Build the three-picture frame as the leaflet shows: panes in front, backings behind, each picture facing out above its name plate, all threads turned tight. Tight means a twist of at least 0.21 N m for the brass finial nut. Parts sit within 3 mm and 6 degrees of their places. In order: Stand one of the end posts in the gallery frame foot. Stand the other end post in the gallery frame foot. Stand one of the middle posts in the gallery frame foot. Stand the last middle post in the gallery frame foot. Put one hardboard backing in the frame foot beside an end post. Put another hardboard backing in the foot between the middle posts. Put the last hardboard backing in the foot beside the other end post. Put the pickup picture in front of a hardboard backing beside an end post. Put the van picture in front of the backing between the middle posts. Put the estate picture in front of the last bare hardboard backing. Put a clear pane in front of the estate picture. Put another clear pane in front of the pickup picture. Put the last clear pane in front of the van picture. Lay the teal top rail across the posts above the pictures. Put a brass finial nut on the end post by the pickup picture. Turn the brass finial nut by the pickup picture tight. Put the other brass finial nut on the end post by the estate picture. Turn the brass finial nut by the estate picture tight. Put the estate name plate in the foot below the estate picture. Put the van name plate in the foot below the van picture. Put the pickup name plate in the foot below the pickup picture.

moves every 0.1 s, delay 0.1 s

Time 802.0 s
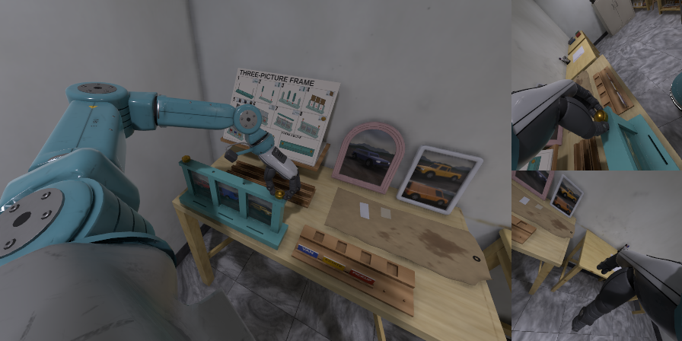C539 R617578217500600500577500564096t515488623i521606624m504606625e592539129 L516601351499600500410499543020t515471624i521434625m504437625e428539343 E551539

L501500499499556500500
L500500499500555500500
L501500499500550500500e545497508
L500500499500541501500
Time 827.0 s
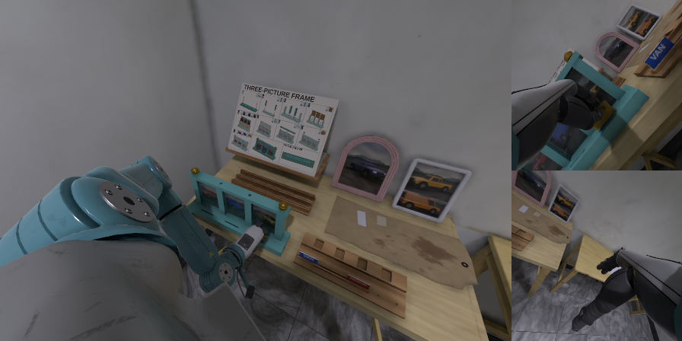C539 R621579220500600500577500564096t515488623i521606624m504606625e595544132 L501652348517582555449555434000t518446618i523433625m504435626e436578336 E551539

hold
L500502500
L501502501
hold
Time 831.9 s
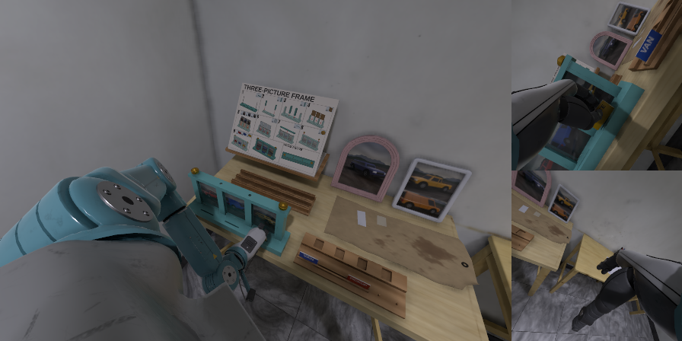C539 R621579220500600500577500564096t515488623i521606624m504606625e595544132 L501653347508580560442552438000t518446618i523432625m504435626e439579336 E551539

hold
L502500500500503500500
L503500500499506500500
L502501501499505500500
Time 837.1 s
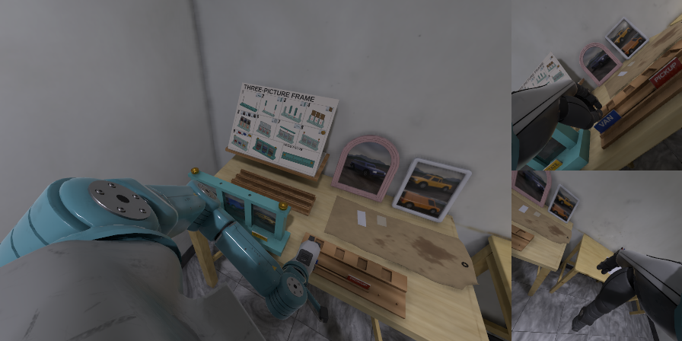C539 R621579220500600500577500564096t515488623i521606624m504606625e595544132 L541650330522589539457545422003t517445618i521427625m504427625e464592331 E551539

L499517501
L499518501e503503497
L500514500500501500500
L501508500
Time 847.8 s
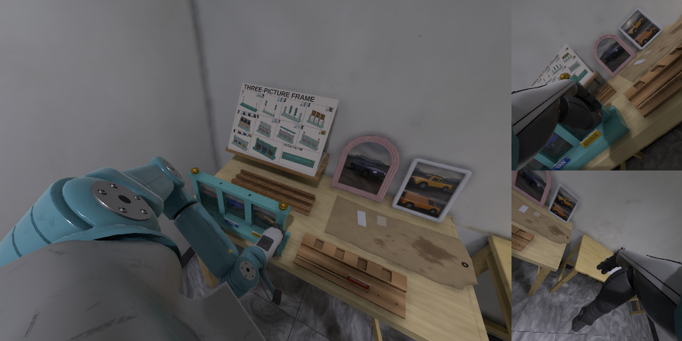C540 R621579220500600500577500564096t515488623i521606624m504606625e595544132 L518644335520589540457545422004t518445618i521426625m504426625e446581337 E551539

L559499474e553524485
L559499474e553520481
L560498474499500499500e553516477
L559499474e552513475
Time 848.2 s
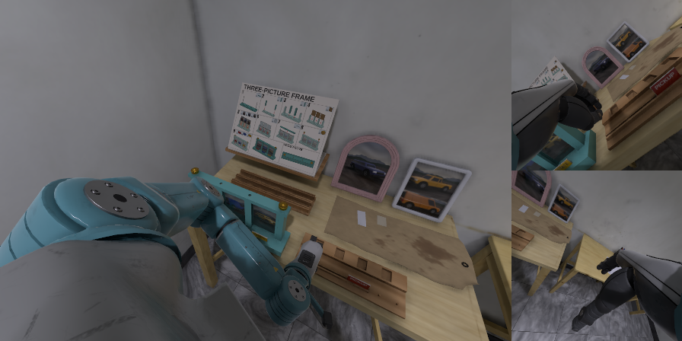C540 R621579220500600500577500564096t515488623i521606624m504606625e595544132 L543644325521589540456545422004t518445618i521426625m504426625e469591331 E551539

L557500474e550509472
L555503476e546506470
L542509481e534504473
L522518490
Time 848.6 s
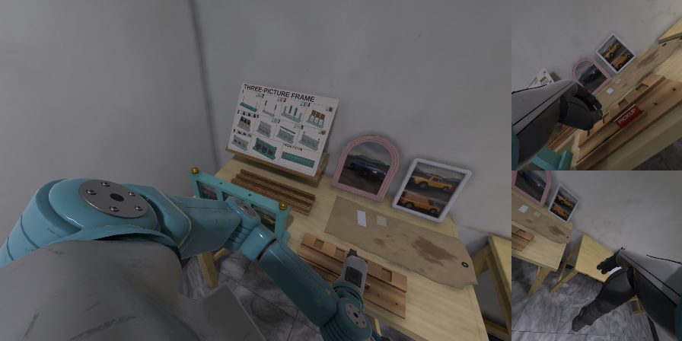C540 R621579220500600500577500564096t515488623i521606624m504606625e595544132 L567644314521590539457544422004t518445618i521426625m504426625e490595319 E551539

L507519497
L501511500499501499500
hold
L499500500
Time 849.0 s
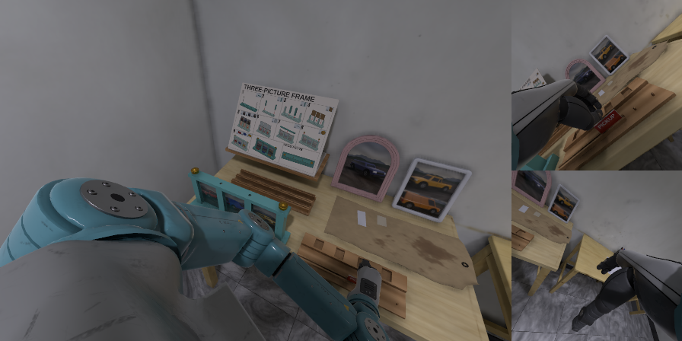C540 R621579220500600500577500564096t515488623i521606624m504606625e595544132 L573650311521590539457544422004t518445618i521426625m504426625e495597313 E551539

hold
L500502500
L500509501
L500516501501500500500
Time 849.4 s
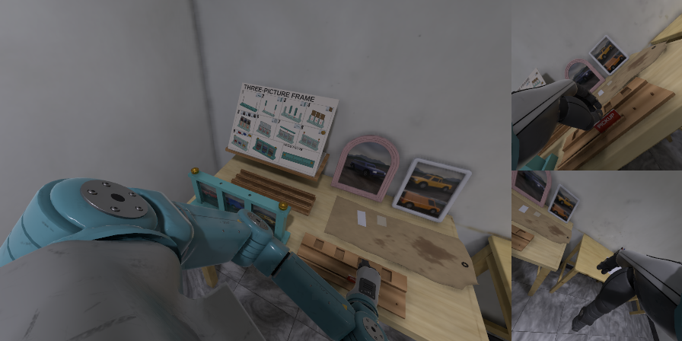C539 R621579220500600500577500564096t515488623i521606624m504606625e595544132 L573651311522590538456544422004t518445618i521426625m504426625e494597314 E551539

L499518501
L499514500
L500508499
hold
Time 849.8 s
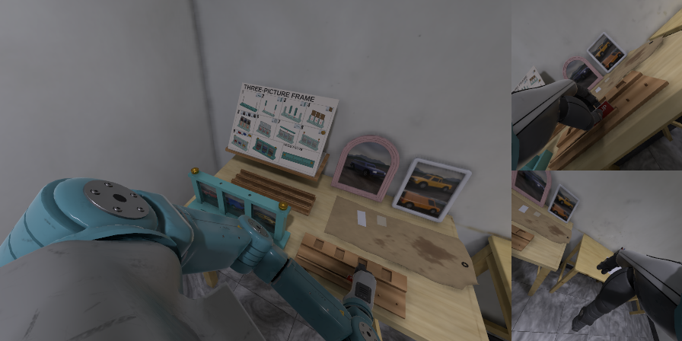C539 R621579220500600500577500564096t515488623i521606624m504606625e595544132 L573657312522589539456545422004t518445618i521426625m504426625e494599311 E551539

hold
hold
Li501503501m500503501
Li502504500
Li501505500
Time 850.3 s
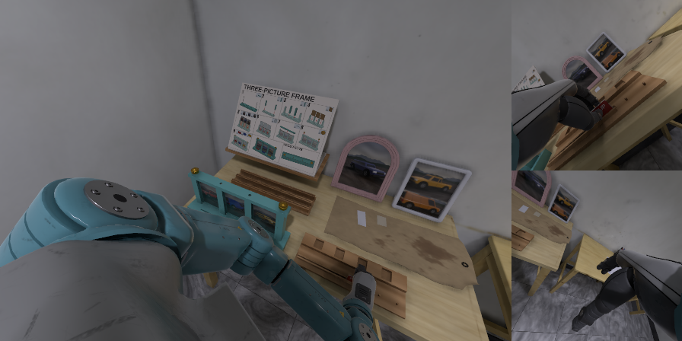C539 R621579220500600500577500564096t515488623i521606624m504606625e595544132 L573658312522589539456545422003t518445618i521427626m504427626e494599310 E551539

Li500506499m500504500
Lm500504499
Li500505499m500504500
Lt500499501i500506499m500504500
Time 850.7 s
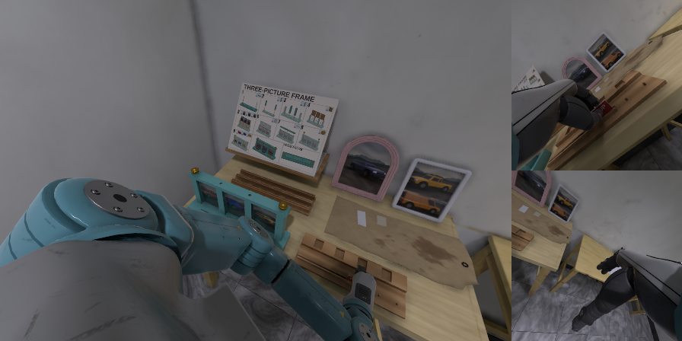C539 R621579220500600500577500564096t515488623i521606624m504606625e595544132 L573658312522589539456545422000t518446618i522432625m504431626e494599310 E551539

Lm500504500
Lt500497500m500505499
Lt500496499m499506498
Lt500497498
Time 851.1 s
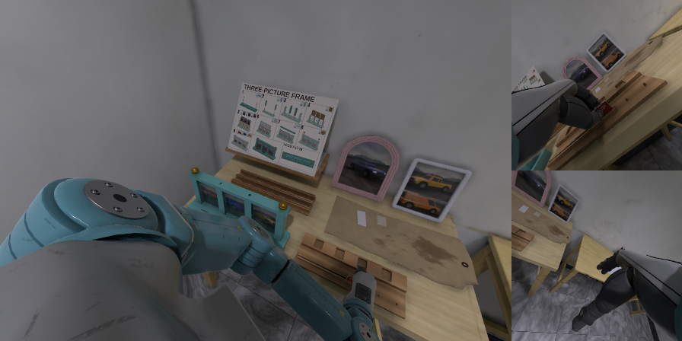C539 R621579220500600500577500564096t515488623i521606624m504606625e595544132 L573657312522589539457545422000t518446619i523434625m504434626e494599310 E551539

hold
hold
L500485501
L500470501499500501500e500490515
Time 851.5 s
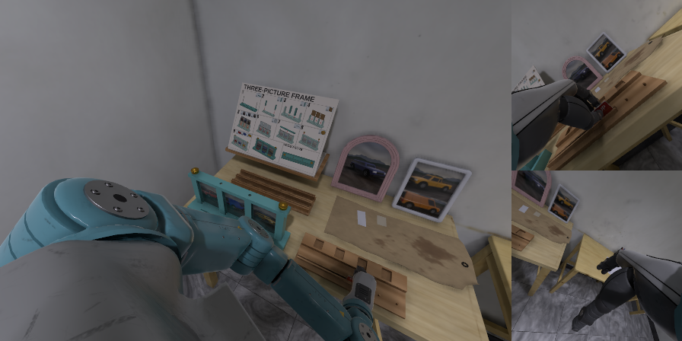C539 R621579220500600500577500564096t515488623i521606624m504606625e595544132 L573657312522589539456545422000t517446619i523434625m503434626e494599310 E551539

L501461501496499502500e502486518
L501464501495499503500e502487516
L501477500496499502500
hold
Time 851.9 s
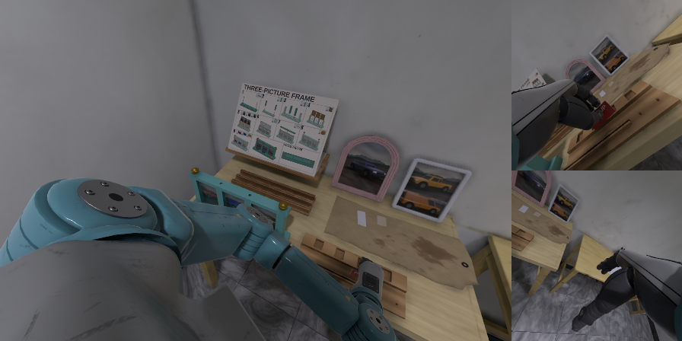C539 R621579220500600500577500564096t515488623i521606624m504606625e595544132 L573644312519592535456540420000t517447619i523434625m503436626e494595317 E551539

L500499500
hold
hold
B499504500
B497515500
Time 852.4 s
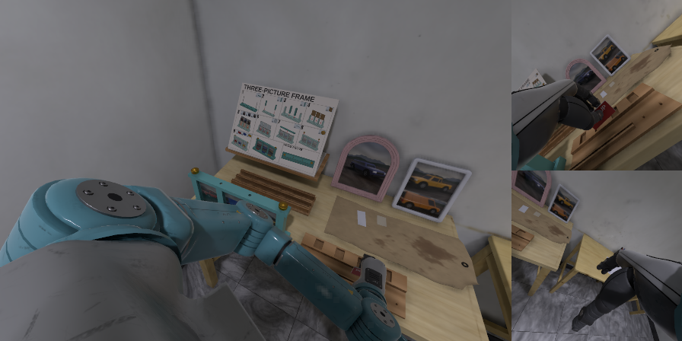C539 R621579220500600500577500564096t515488623i521606624m504606625e595544132 L573642312519592534456539419000t517447619i523434625m503436626e495594317 E551539

B495526500
B495529500
B496520500
hold
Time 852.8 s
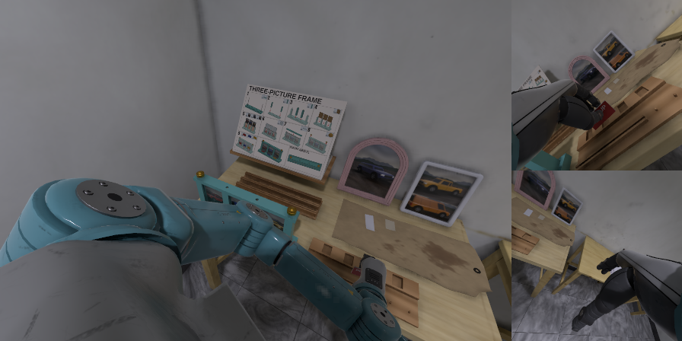C540 R621579220500600500577500564096t515488623i521606624m504606625e596544132 L573642312519592534456539419000t517447619i523434625m503436626e495594317 E551539

hold
hold
hold
hold
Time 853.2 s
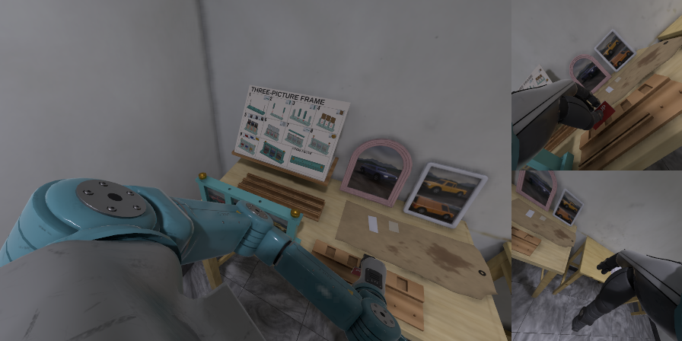C539 R621579220500600500577500564096t515488623i521606624m504606625e595544133 L573642312518592534456539419000t518447619i523434625m503436626e494594318 E551539

hold
hold
L486502503
L470504508501501501500
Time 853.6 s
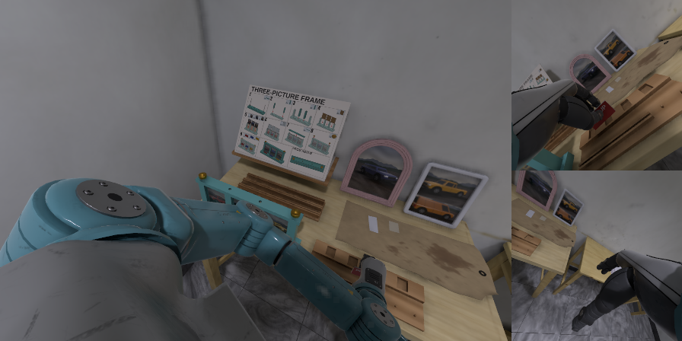C539 R621579220500600500577500564096t515488623i521606624m504606625e595544133 L573642312519592534456539419000t517447619i523434625m503436626e494594318 E551539

L453506512502502502500
L443507514503502502500e455497524
L437508516503502502500e450493525
L435508517503502502500e448490523
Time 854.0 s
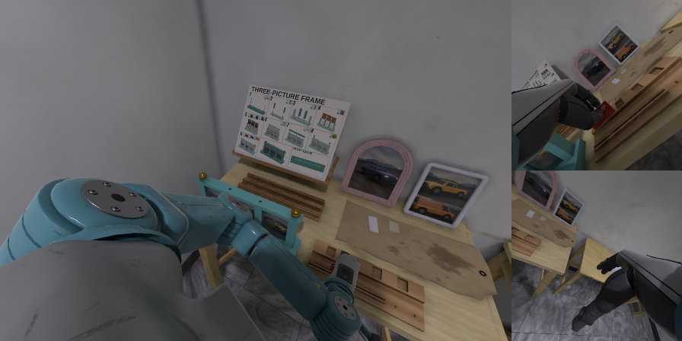C539 R621579220500600500577500564096t515488623i521606624m504606625e595544132 L556644316518592536453540421000t518447619i523434625m503436626e480594325 E551539

L436507521503502502500e446485521
L438505525503502502500e446479519
L440502529503503502500e446473517
L441501531503503502500e447468514
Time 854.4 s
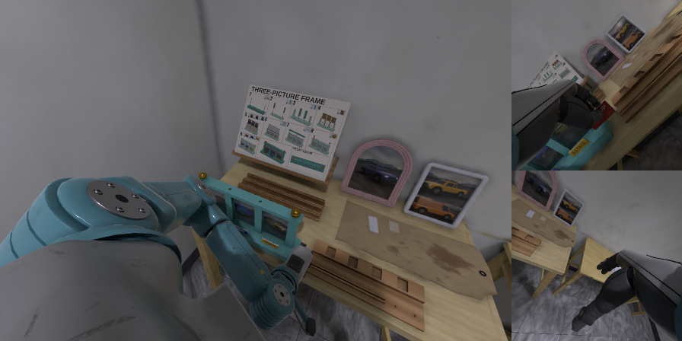C539 R621579220500600500577500564096t515488623i521606624m504606625e595544132 L529647325517590539450542425000t518447619i523434625m503436626e458588334 E551539

L441500533503502502500e449464510
L441501533503502502500e452462505
L441501533503502501500e457461502
L442500533503502501500
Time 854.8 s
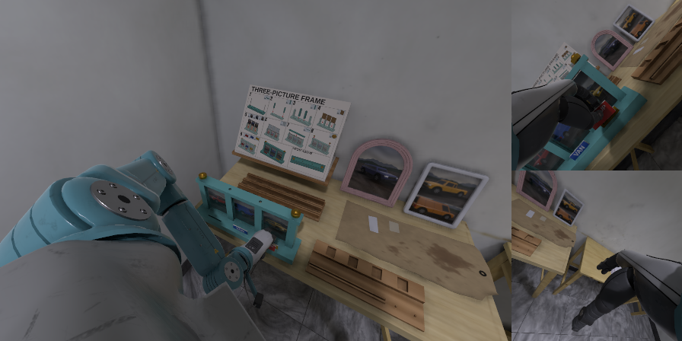C540 R621579220500600500577500564096t515488623i521606624m504606625e595544132 L504647338516589542446544429000t518447619i523434625m503436626e436573338 E551539

L442500533503502502500
L441500533503502502500
L441500533503502502500
L443501532503502502500
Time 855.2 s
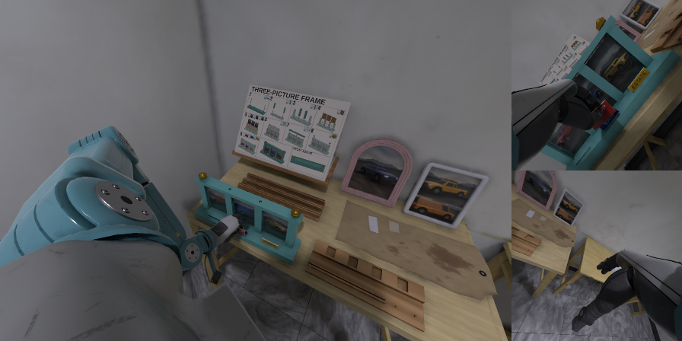C539 R621579220500600500577500564096t515488623i521606624m504606625e595544132 L479647352516587546442546432000t518447619i523434625m503436626e421558337 E551539

L452503530503502501500
L464504527502502501500
L483507521
L497508515
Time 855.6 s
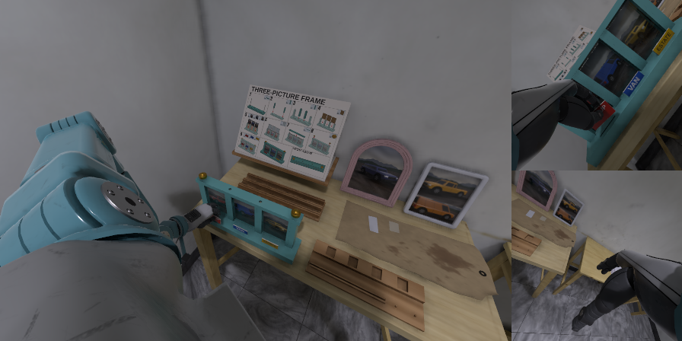C539 R621579220500600500577500564096t515488623i521606624m504606625e595544132 L459648364516586548439547436000t518447619i523434625m503436626e416550334 E551539

L503506508
L502502503
hold
hold
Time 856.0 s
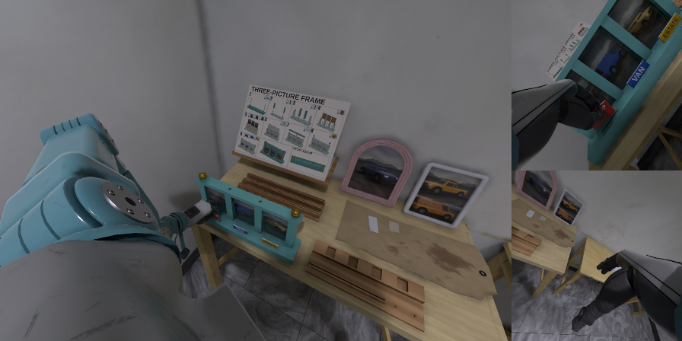C540 R621579220500600500577500564096t515488623i521606624m504606625e595544132 L458650369516586548439547436000t518447619i523434625m503436626e416551335 E551539

hold
L501501500501496496500
L501502500502494492500
L500502500501495494500
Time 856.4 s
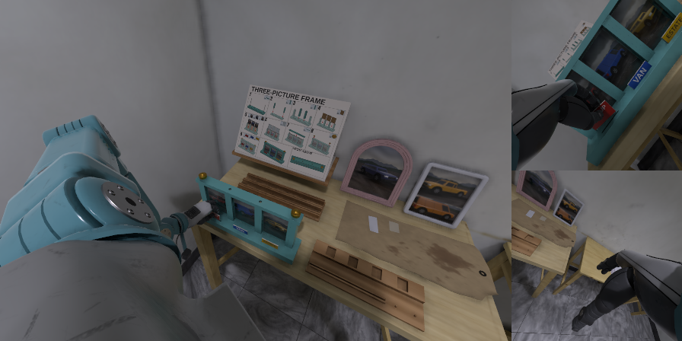C539 R621579220500600500577500564096t515488623i521606624m504606625e595544132 L459650369517585550443550435000t518447619i523434625m503436626e417552335 E551539

hold
hold
hold
L500502500
L500504500500499500500
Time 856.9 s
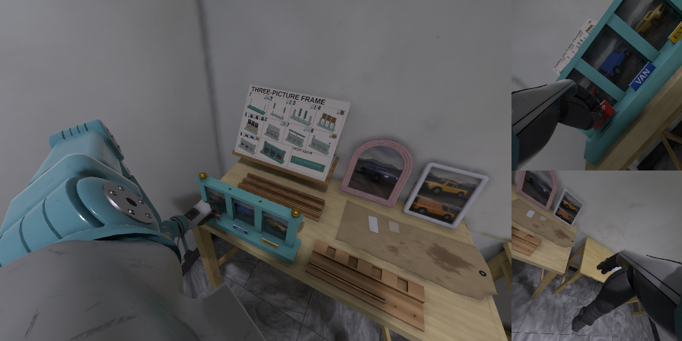C539 R621579220500600500577500564096t515488623i521606624m504606625e595544132 L459650369519584551447552433000t518447619i523434625m503436626e418555335 E551539

L500504500
L500503500
hold
L500501499
